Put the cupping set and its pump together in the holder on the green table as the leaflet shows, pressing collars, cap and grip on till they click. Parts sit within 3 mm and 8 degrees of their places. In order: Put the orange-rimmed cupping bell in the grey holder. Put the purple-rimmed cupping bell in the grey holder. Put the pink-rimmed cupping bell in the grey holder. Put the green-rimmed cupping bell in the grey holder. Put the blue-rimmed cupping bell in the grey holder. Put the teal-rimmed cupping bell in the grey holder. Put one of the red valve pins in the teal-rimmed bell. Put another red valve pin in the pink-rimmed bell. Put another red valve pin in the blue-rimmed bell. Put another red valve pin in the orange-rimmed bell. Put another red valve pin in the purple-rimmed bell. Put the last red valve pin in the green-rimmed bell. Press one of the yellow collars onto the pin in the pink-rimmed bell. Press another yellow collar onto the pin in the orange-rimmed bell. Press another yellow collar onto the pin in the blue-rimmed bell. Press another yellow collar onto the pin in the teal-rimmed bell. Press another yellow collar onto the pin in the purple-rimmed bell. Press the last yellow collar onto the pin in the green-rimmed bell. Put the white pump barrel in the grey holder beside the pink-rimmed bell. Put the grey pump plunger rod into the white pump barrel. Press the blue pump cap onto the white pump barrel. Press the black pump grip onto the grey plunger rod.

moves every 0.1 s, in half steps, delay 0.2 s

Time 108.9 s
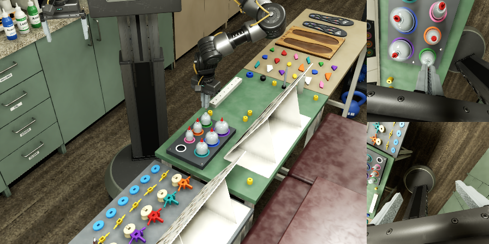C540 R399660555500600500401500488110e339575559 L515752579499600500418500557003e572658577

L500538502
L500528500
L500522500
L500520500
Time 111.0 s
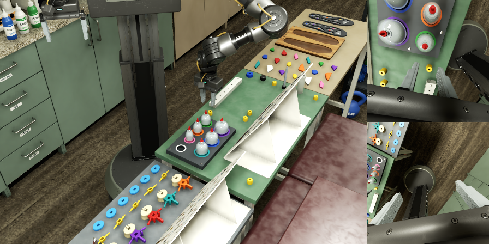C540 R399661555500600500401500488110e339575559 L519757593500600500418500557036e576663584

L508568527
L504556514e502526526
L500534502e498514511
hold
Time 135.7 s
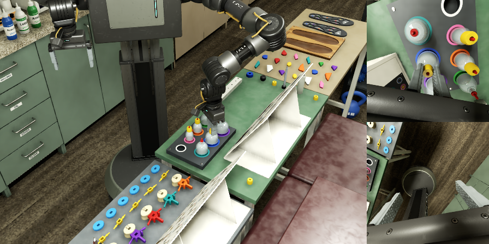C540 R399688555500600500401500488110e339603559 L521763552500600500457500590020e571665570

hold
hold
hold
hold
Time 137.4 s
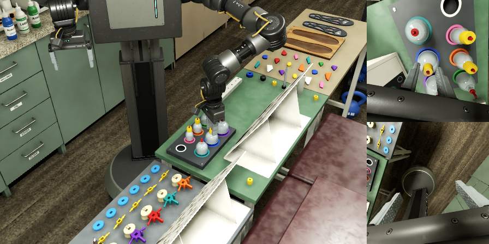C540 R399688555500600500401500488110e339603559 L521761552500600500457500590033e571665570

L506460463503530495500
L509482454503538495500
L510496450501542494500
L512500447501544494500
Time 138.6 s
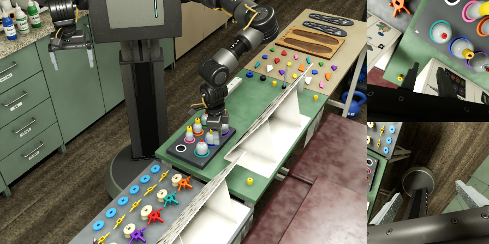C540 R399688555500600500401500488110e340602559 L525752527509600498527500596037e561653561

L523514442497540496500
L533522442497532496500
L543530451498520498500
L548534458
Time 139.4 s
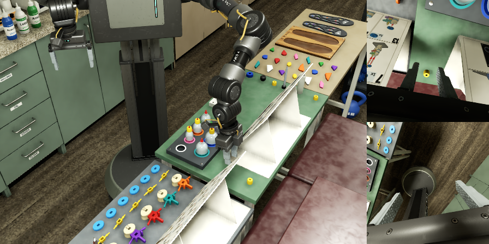C540 R399688555500600500401500488110e340602559 L537760508511599493557500582037e554657558

L550538468
L548536468500498498500
L539528480500486498500
L531520489498474500500
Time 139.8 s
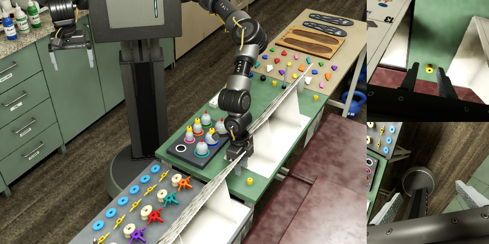C540 R399688555500600500401500488110e339602559 L546767502511599493557500582037e551663557

L522514501498462500500
L519510505498460500500
L511506504500472500500
hold
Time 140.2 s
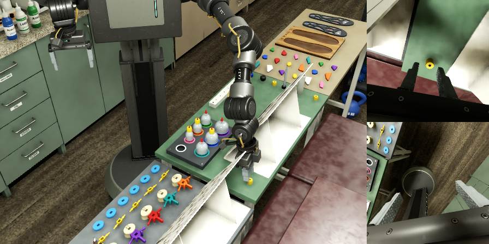C540 R399688555500600500401500488110e339602559 L552771500512599494541500591037e547669557

L500500500
hold
hold
L502514500500500500493
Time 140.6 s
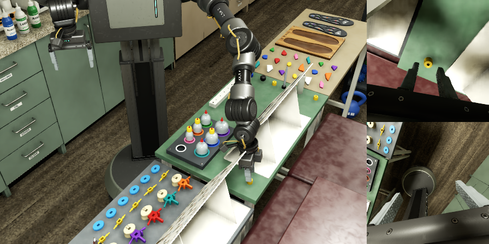C540 R399688555500600500401500488110e339602559 L553772501512599496533500594037e546671557

L504528499
L502538500
L500536498
L500524500
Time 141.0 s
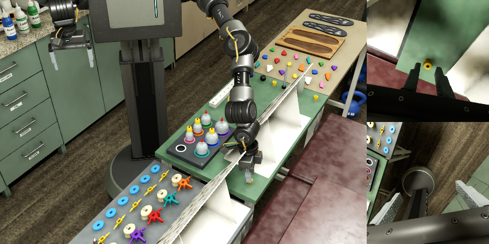C540 R399688555500600500401500488110e339602559 L553775501512599496533500594030e545673557

L500514500
L502504500
hold
hold
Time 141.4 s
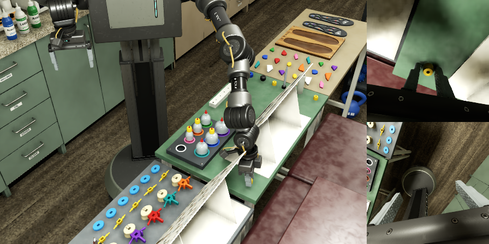C540 R399688555500600500401500488110e339602559 L554779500513599496533500594030e541678557

L500500500500500500480
hold
hold
hold
hold
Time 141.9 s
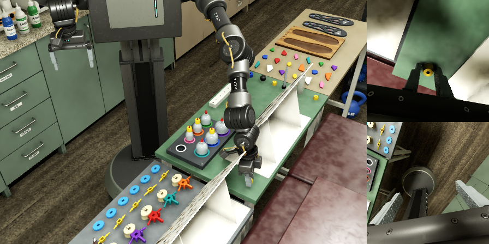C540 R399688555500600500401500488110e339602559 L554779500513599496533500594020e541678557

hold
L498496500
L498480500
L498462500500504500500
L496456499500516500500
L488464498500530500500
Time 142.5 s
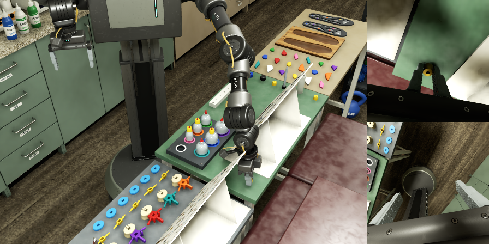C540 R399688555500600500401500488110e339602559 L553778500513599496533500594020e542677557

L481470497500538500500
L474472500500536500500
L467468511500524500500e522456501
L457464525
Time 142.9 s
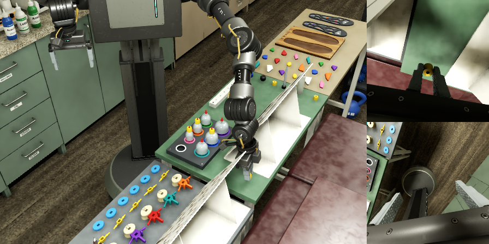C540 R399688555500600500401500488110e339602559 L551771500512599493548500588020e548670557

L453462534
L451460534
L451460534
L451460534
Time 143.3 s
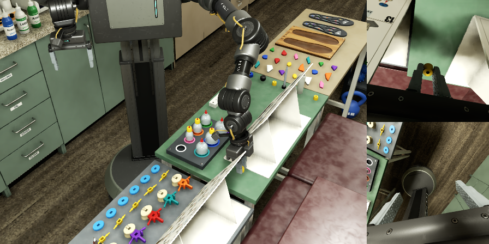C540 R399688555500600500401500488110e339602559 L544765504511599492557500582020e552662558

L451462534
L449464536502496500500
L446468545502486500500
L444476555500476500500
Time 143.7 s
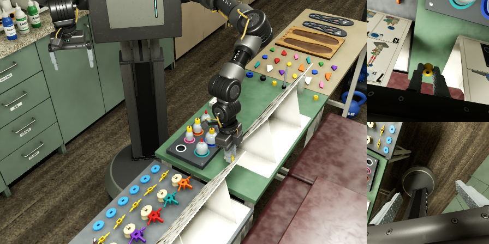C540 R399688555500600500401500488110e339602559 L535758510511599492557500582020e555656558

L443482564500466500500
L442488570500462500500e491494495
L443492572502458500500
L444492570502458500500e478492489
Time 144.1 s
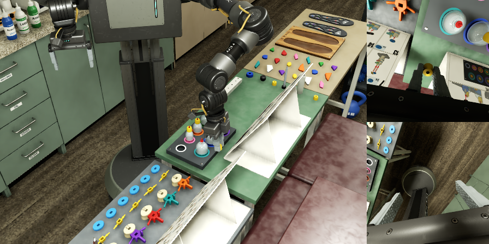C540 R399688555500600500401500488110e339602559 L523752521512599494542501591020e555653558

L449492561502462500500e473486486
L457494551500468500500e474486490
L473496533500480500500
hold
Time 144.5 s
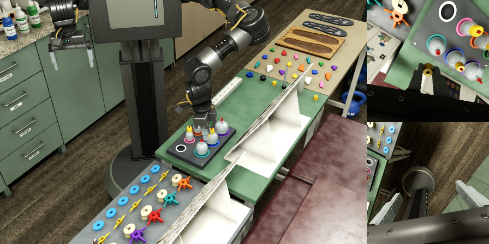C540 R399688555500600500401500488110e339602559 L514751533514599497520500598020e552652557

hold
hold
hold
L500518500
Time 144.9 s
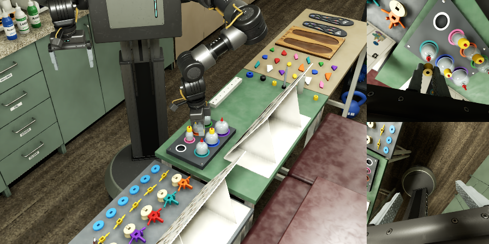C540 R399688555500600500401500488110e339602559 L511750537514599498511500599020e550651556

L498536500
L500542502
L500532500
L500526500
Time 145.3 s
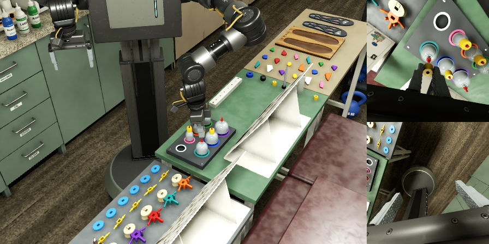C540 R399688555500600500401500488110e339602559 L511753537514599498511500599020e549653556

L500526500
L500526500
L500524502
L500522500
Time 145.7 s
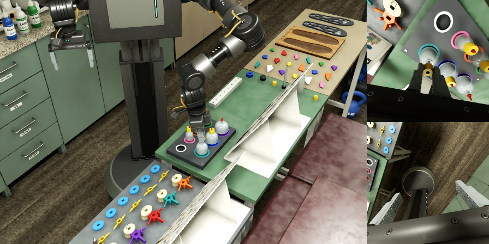C540 R399688555500600500401500488110e339602559 L511759537514599498511500599020e548657555

L500516500
L500512500
L500510500
L500500500
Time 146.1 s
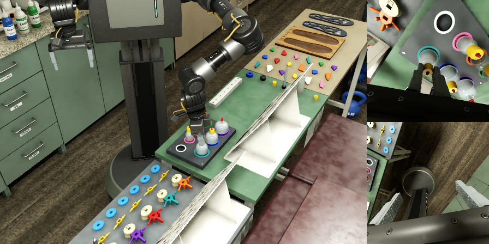C540 R399688555500600500401500488110e339602559 L511762537514599498511500599020e548660555

L500492500
hold
L500492500
hold
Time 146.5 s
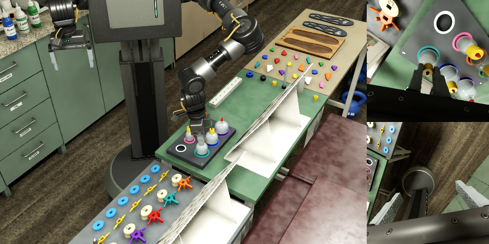C540 R399688555500600500401500488110e339602559 L511762537514599498511500599020e548660556

hold
hold
hold
L500504500
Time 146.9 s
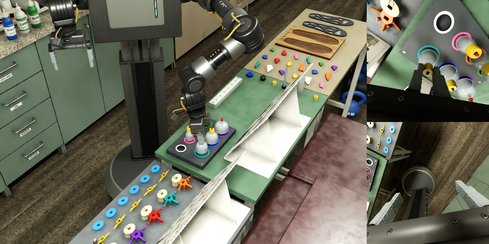C540 R399688555500600500401500488110e339602559 L511761537514599498511500599020e548659556

L500508500
L500508500
L500506500500500500514
L500504500500500500513
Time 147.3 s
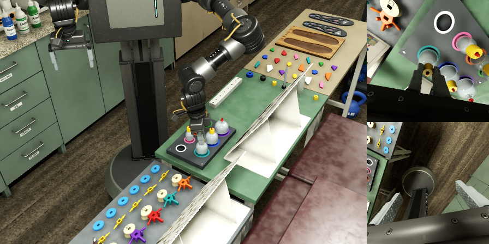C540 R399688555500600500401500488110e339602559 L511762537514599498511500599020e548660555

hold
hold
L500494500
L500474502
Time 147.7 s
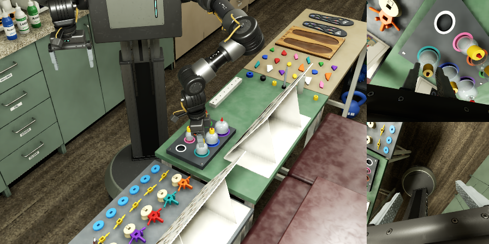C540 R399688555500600500401500488110e339602559 L511763537514599498511500599033e548661556

L503452506500500500504
L524438523500500502500e536450512
L548440545
L576460569
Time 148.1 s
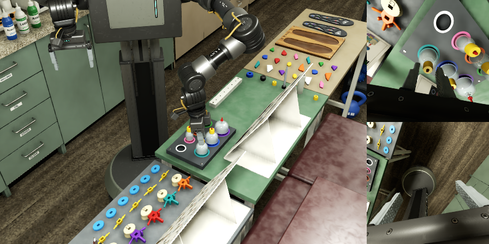C540 R399688555500600500401500488110e339602559 L511759537514599498511500599033e549658556

L588482581500498502500
L597496588501498504500
L597500588
L597500588503500504500e601496591
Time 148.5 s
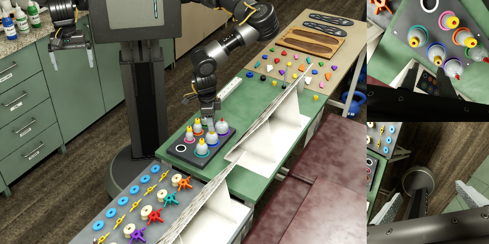C540 R399688555500600500401500488110e339603559 L522751548513599498511500599037e563651563

L593502589e594498596
L593500591503500504500e593498613
L593500591e589502630
L595502590501498504500e585504640
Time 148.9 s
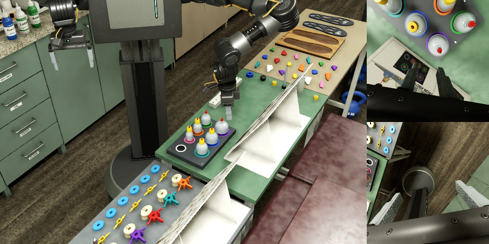C540 R399688555500600500401500488110e339602559 L541750564510599499511500599037e583651580

L597498590
L595500590500498502500
L593500589500500502500
L593500589501500504500
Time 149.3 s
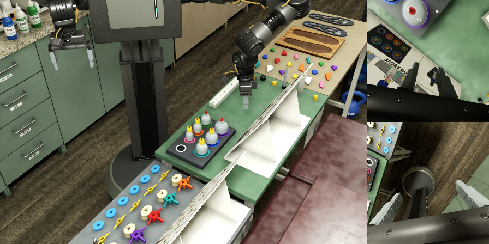C540 R400688555500600500401500488110e339602559 L561751583508600499510500600037e602652613

L593500589
L593500589500498502500
L593500589500498502500
L595500586e482504641
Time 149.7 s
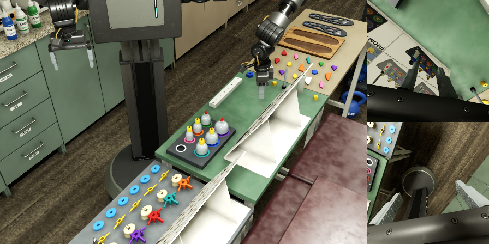C540 R399688555500600500401500488110e339602559 L576751597506600499510500600037e607654639

L596500584500500502500e473500622
L604500579502500502500e473498599
L606500568501500504500
L614500553
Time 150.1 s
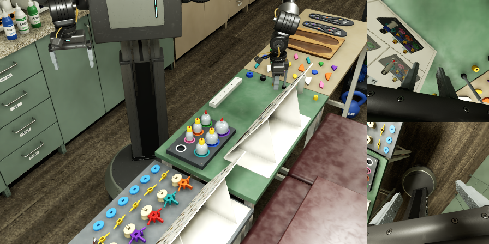C540 R399688555500600500401500488110e339602559 L594751613504600499509500600037e604656667

L620500540500498502500
L623504523500498502500e506498485
L619512512e512502464
L612530503500500502500
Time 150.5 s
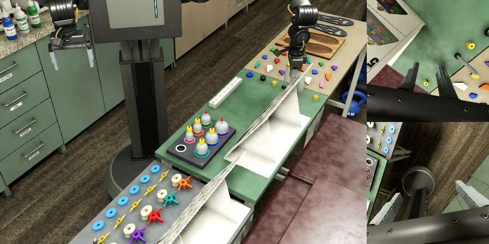C540 R399688555500600500401500488110e339602559 L615751624502600500509500600037e601656677

L599548501
L577568500
L555580499
L530578497
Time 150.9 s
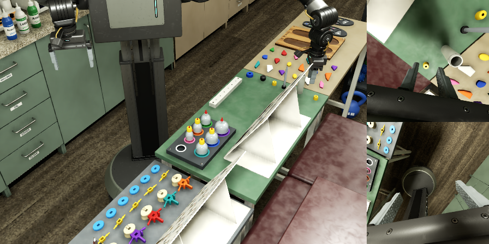C540 R399688555500600500401500488110e339602559 L636756626499600500508500600037e604656667

L514568498
L502544498
hold
hold
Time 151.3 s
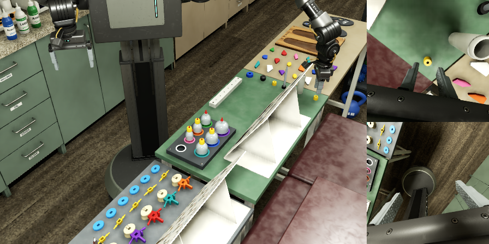C540 R400688555500600500401500488110e339602559 L644770626500600500508500600037e606657653

hold
hold
L500514500500500500493
L500530500
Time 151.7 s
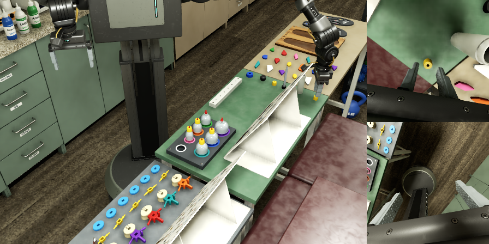C540 R399688555500600500401500488110e339602559 L644772626500600500508500600037e607658651

L498538500
L498534500
L498524500
L500514500e497512492
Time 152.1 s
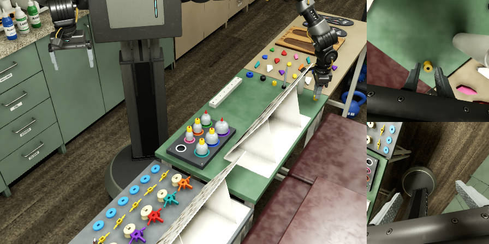C540 R399688555500600500401500488110e339602559 L644776626500600500508500600030e607659647

hold
hold
hold
L500500500500500500480
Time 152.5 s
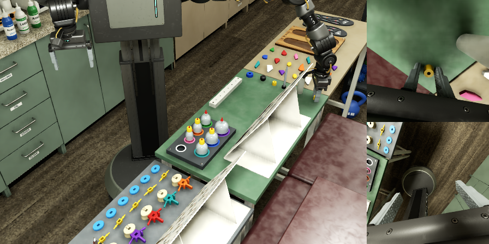C540 R399688555500600500401500488110e339602559 L644780626500600500508500600030e607661644

hold
hold
hold
L498494500
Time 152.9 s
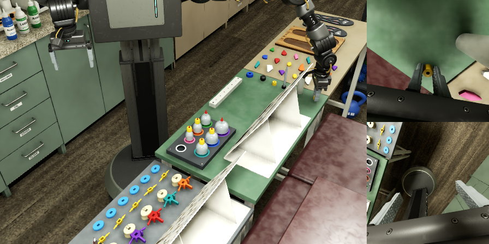C540 R399688555500600500401500488110e340602559 L644780626500600500508500600020e607661644

L496472499
L488444498500498500500
L463422498500492500500
L435414496500484502500
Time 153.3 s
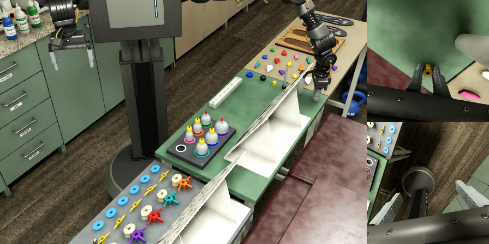C540 R400688555500600500401500488110e340602559 L644778626500600500508500600020e607660646

L406426495500478502500
L389444491500476502500
L379466489500474502500
L376478487500472502500
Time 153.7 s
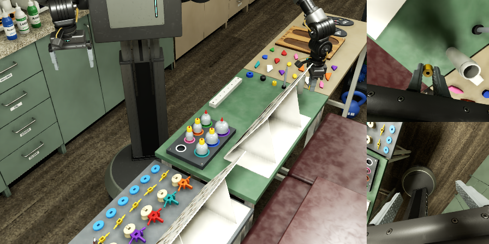C540 R399688555500600500401500488110e340602559 L634764625500600500499500600020e605654662

L374486482500470502500
L374486473500470500500
L376488461500470500500
L381488450500470502500
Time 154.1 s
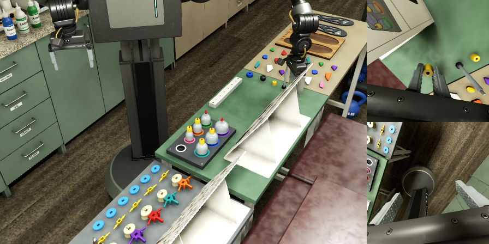C540 R399688555500600500401500488110e340602559 L608758622500600500480500598020e603652670

L387488439500470502500
L392488430500470502500
L397488425500470500500
L400488421500470500500
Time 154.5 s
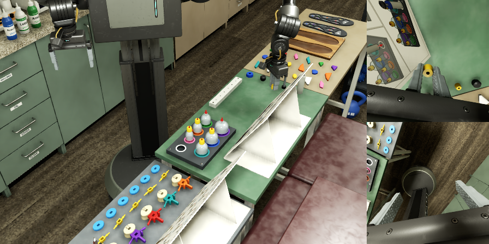C540 R399688555500600500401500488110e340602559 L589756614500600500463500593020e605653663

L404488418500470500500
L404488416500470500500e490514346
L404486416500470500500
L406486416500472500500
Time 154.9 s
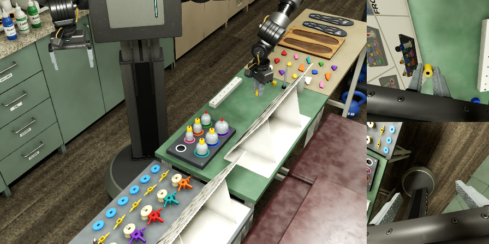C540 R399688555500600500401500488110e340602559 L570754600500600499446500584020e607657640

L402488416500472502500
L402488418500472502500e440500352
L402486416500470500500e430488353
L409488421500472500500e422478367
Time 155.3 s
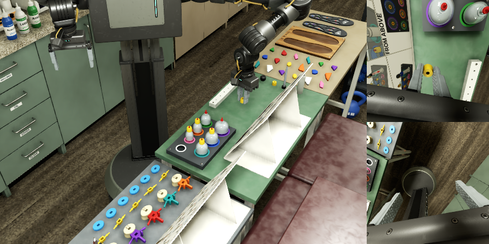C540 R399688555500600500401500488110e340602559 L552751585500600500432500573020e601659610

L427502437500478500500e431482397
L451518459500484500500e449496433
L475518482
L491510493
